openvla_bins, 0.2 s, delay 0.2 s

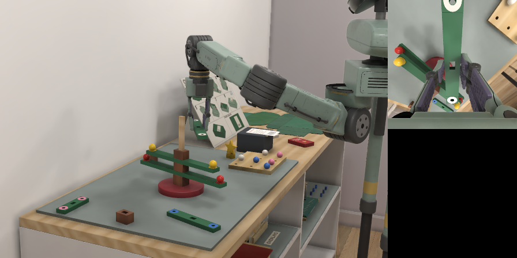R 15 -15 1752, -2 97 23, 99 -1 11, 29. Base. Camera 585, 2 -97 -24

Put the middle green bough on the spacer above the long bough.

120 110 102 128 101 121 43 128 128 128
